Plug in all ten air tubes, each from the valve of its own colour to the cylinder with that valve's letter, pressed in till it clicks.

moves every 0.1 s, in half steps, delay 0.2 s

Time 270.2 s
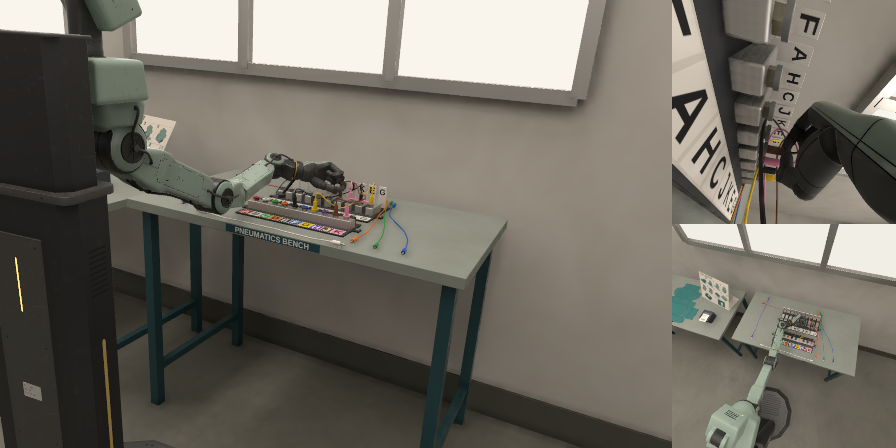C517 R514614709586537465545479587000t520547627i525566630m508554576r486551567e419602624

R501504497t504512493i503486491m500499503r501499503
R499504496t503499499i500500497m500498508r501497507
Rt502490502i499510500m500499508r500499509
Rt501488503i498511501m500500506r500500508
Rt501488502i498511501r500500506
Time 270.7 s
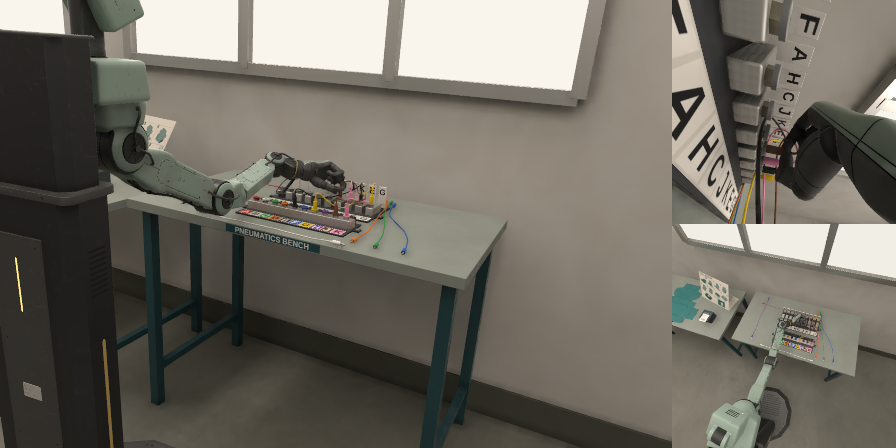C517 R515613709586537464545481587000t521546626i525567629m508552581r487549572e419603623

Rt500495501i499504501m500500506
Rt500500499
R498500501t500501500i500499500
R491496504i500500499
R485490506t500499500m499500501
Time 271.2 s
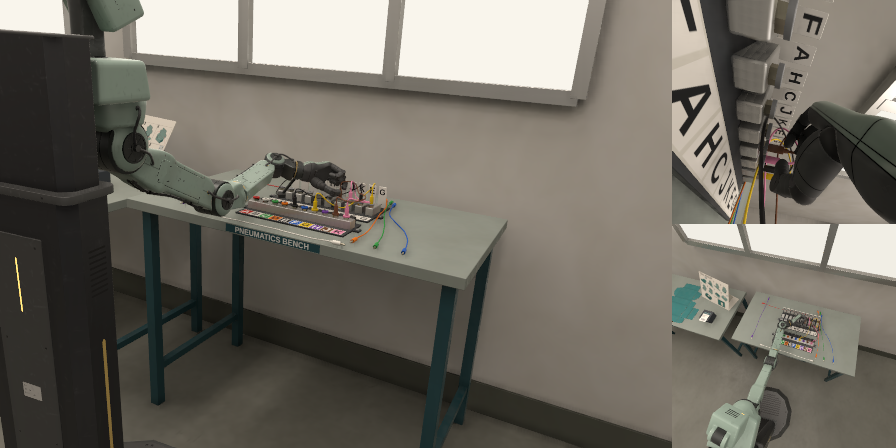C517 R514614709586537464545481587011t522535628i523578631m508552589r487549580e418603623

R480482509i500501500
R476472511
R481458508
R489446505m500500499
R492440503
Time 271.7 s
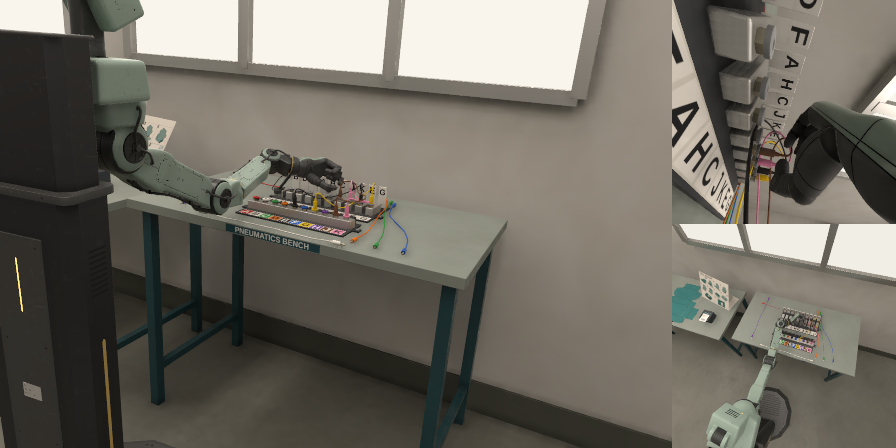C517 R509607711586537464545481587012t522535628i523578630m507552590r487549580e416602625

R494440502
R494442502
R494444502
R497466502
hold
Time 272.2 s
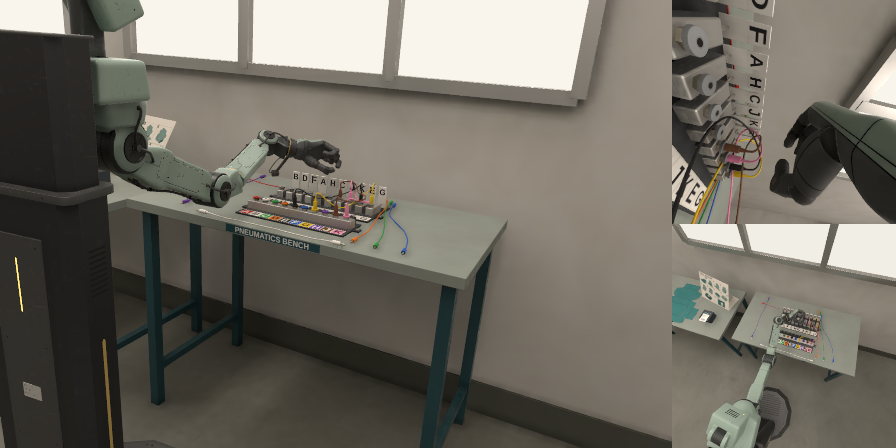C517 R507592712586537464545481587012t522535628i523578630m507552589r487549580e416596628

R500500500
hold
hold
R500490500e500492500
R500474500e500476500
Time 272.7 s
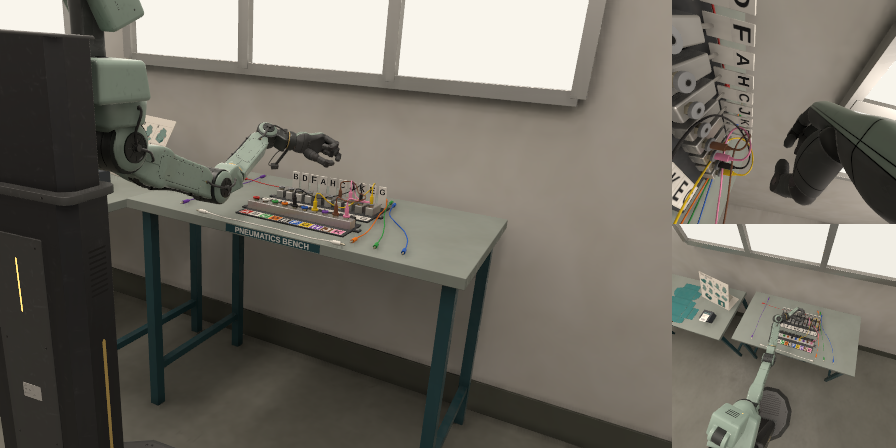C517 R507589712586537464545481587012t522535628i523578630m507552589r487549580e416596628

R500458500e500462500
R499452498e500458500
R499456498e500460500
R500462500e500462500
R501470502e499466498
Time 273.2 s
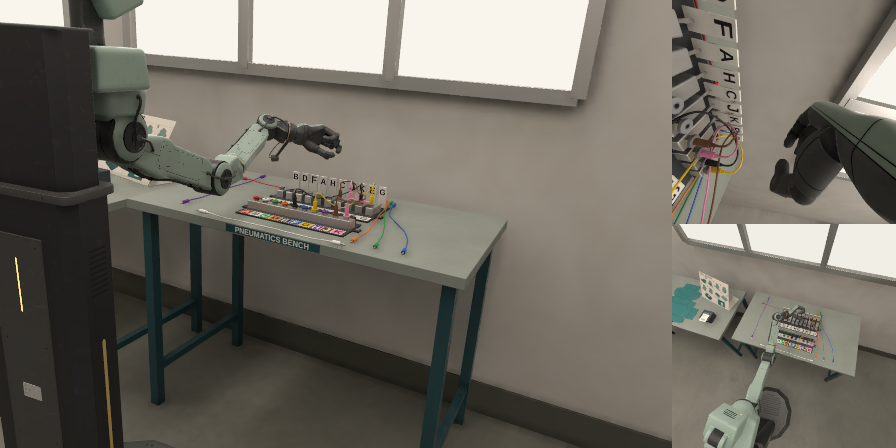C517 R507580712586537464545481587012t522535628i523578630m507552589r487549580e416586629

R500484500e501476497
hold
hold
hold
hold
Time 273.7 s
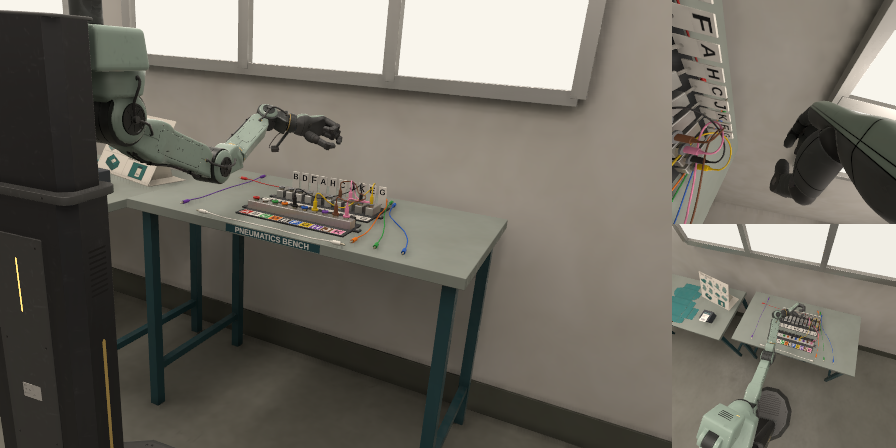C517 R507575712586537464545481587012t522535628i523578630m507552589r487549580e416581628

R511506488508506504500
R523512477516512509500
R528514474522516514500
R525514473530518519500
R524514472533522521500
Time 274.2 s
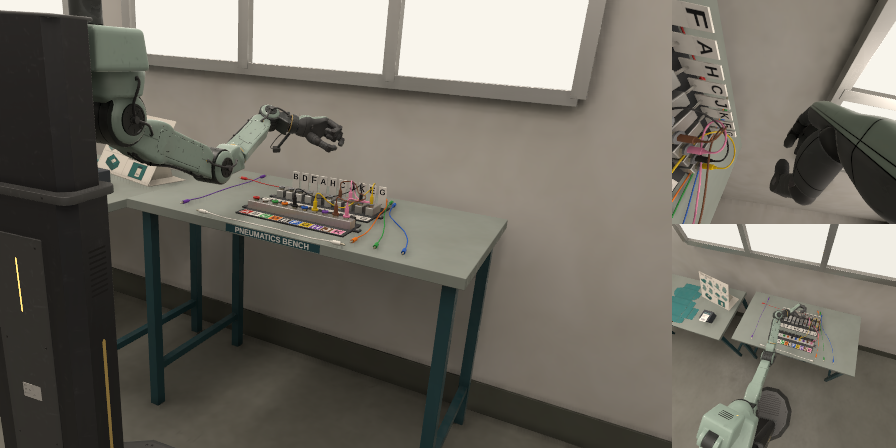C517 R510577709582544462551476583012t522535628i523578630m507552589r487549580e419580628

R526514470533524521500
R527514469533522521500
R531516467533522521500
R532516466533524521500
R532518466533526521500
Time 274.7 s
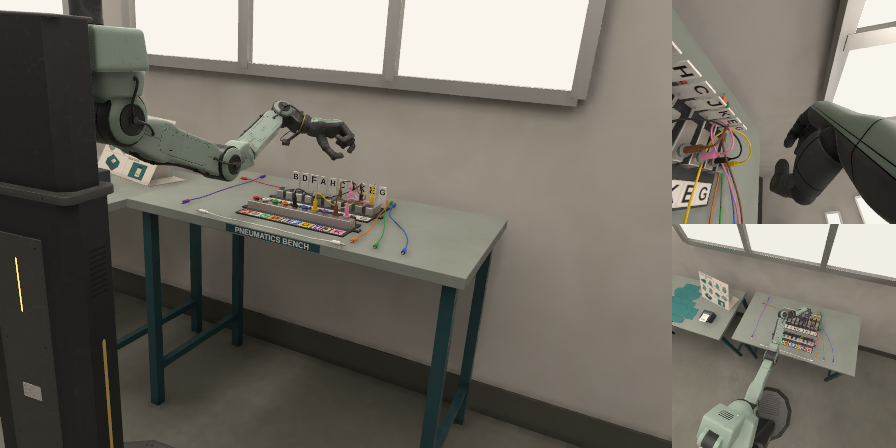C517 R517582701562570466572465560012t522535628i523578630m507552589r487549580e425578626

R532520466533526521500
R534520465532524522500
R532520466531524520500
R531520464532526519500
R531518464533526521500
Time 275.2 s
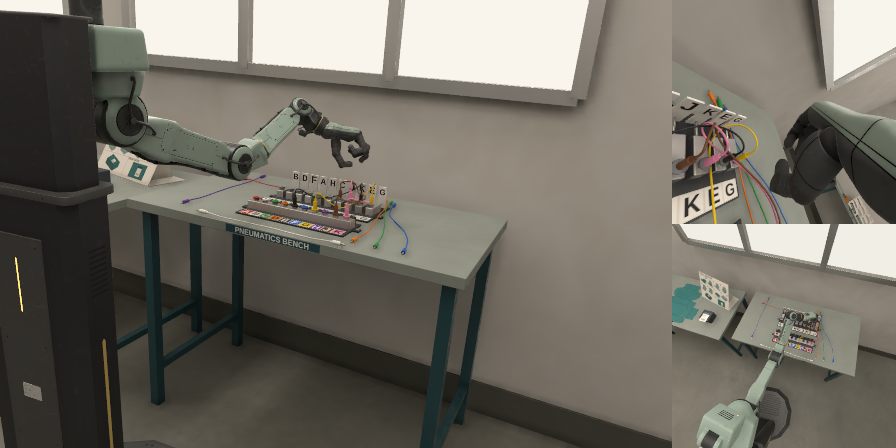C517 R525589692539590479590468529012t522535628i523578630m507552589r487549580e434575622

R530518465533524521500
R528518466532524519500
R528518466531526520500
R527518469531524520500
R526518470530522519500
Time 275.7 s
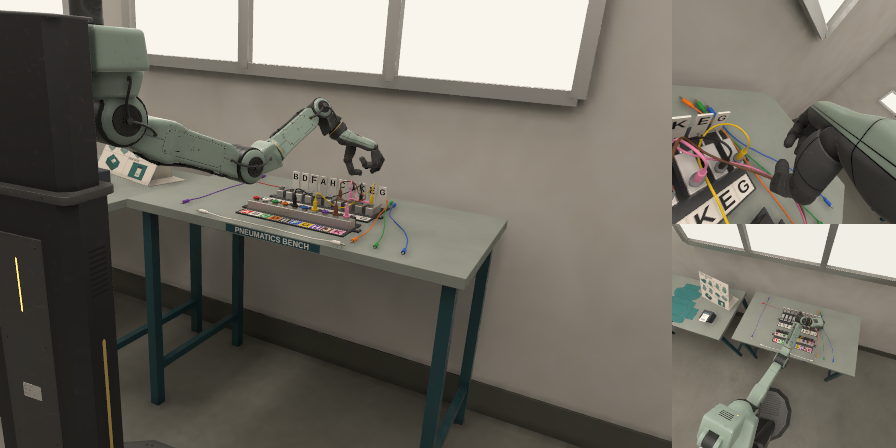C517 R532595683518598503598482497012t522534628i523578630m507552589r487549580e443576615

R525520469523520516500
R523518473518514512500
R513510484509508506500
hold
R500498500500500500500
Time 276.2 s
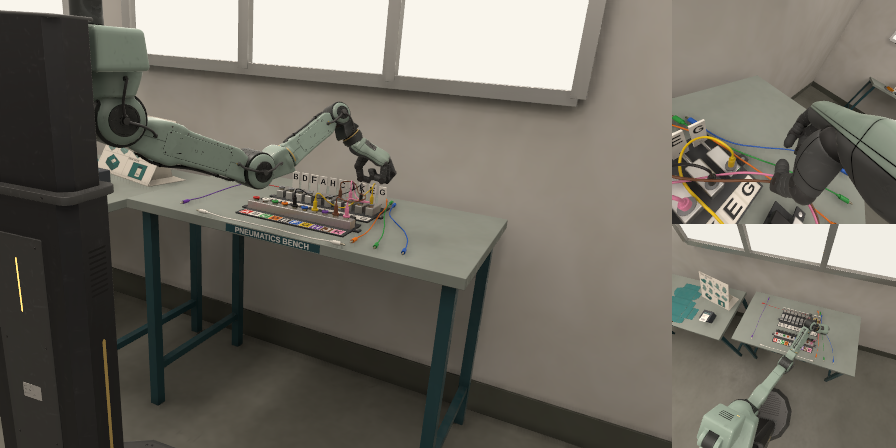C517 R539600676506597523597500477012t522535628i523578630m507552589r487549580e449578609

hold
hold
hold
B506500500
B516500500
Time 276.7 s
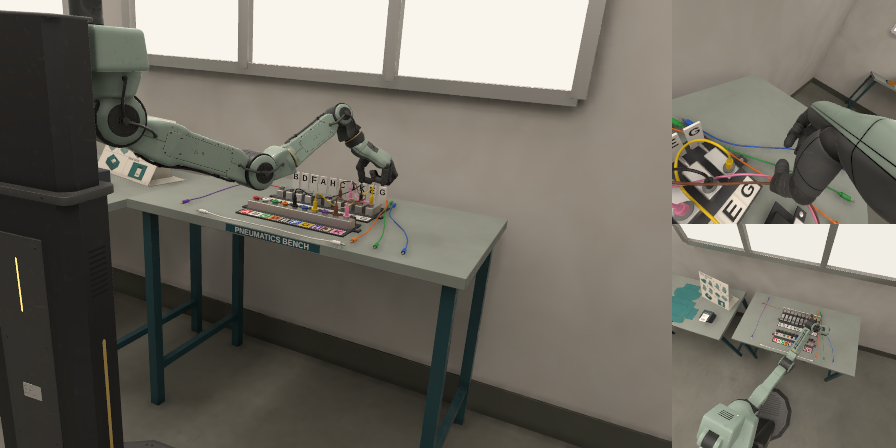C517 R539600676506597524597500476012t522534628i523578630m507552589r487549580e449578609

B527500500
B537500500
R501504504 B546500500
B551500500
B554500500
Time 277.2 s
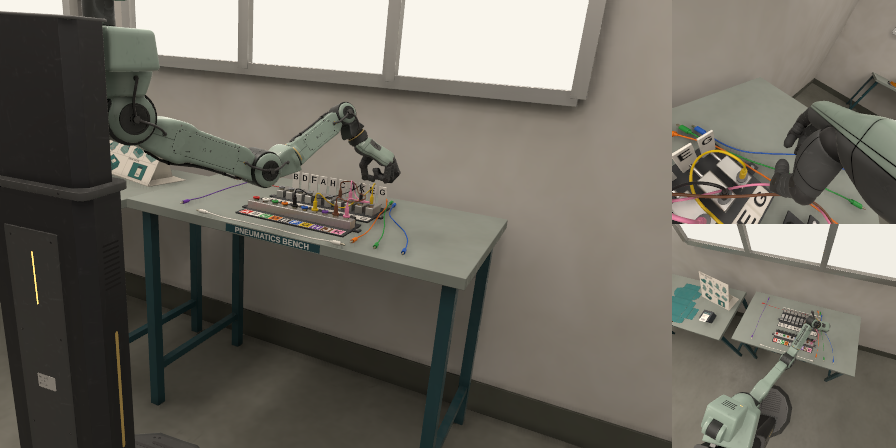C517 R544600688506597524597500476012t522534628i523578630m507552589r487549580e455578624

B556500499
B555500499
B551500500
B545500500
B537500500
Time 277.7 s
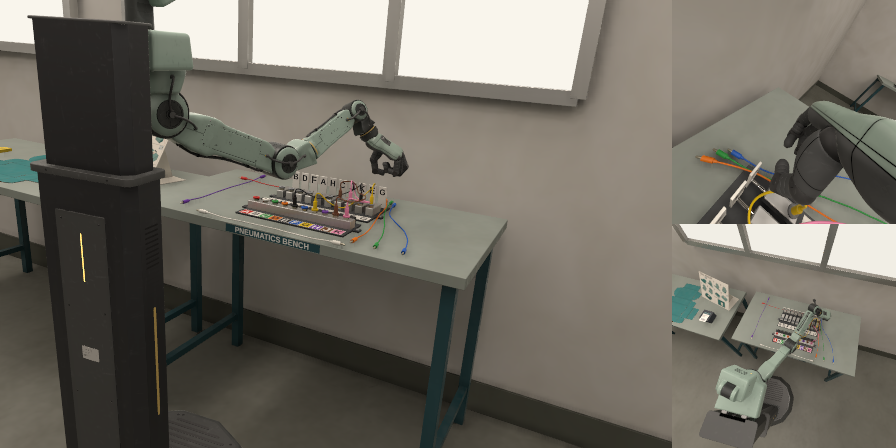C517 R555600720506597523597500476012t522534628i523578630m507552589r487549580e465578652

B528500500
B517500500
hold
hold
hold
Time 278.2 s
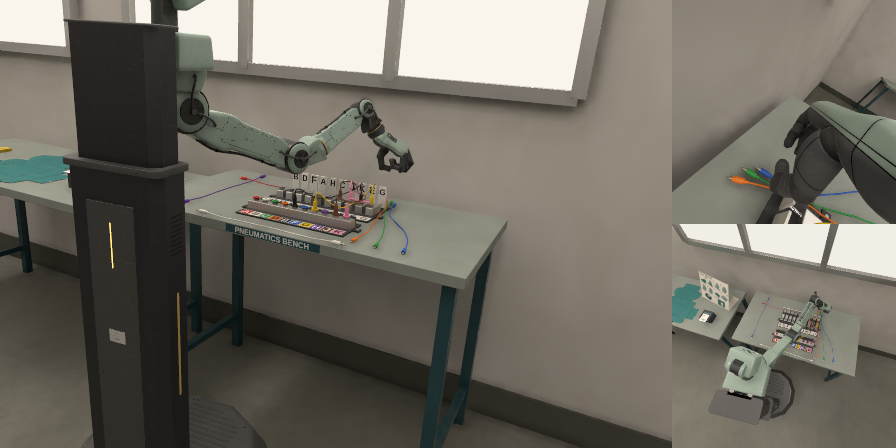C517 R560600732506597523597500476012t522534628i523578630m507552589r487549580e470578665

hold
hold
R501514502
R500526500
R499542503
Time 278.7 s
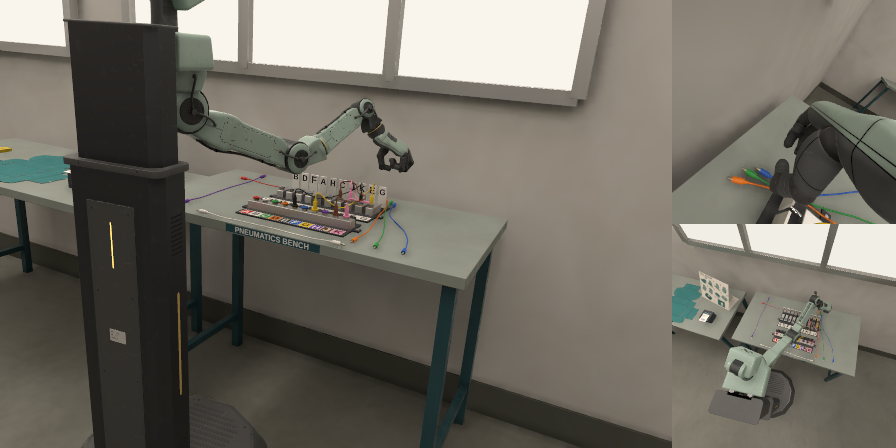C517 R560600732506597524597500476012t522534628i523578630m507552589r487549580e469578664

R499556506
R500562507500498500500
R502558506
R499542503500500500500
R497530499
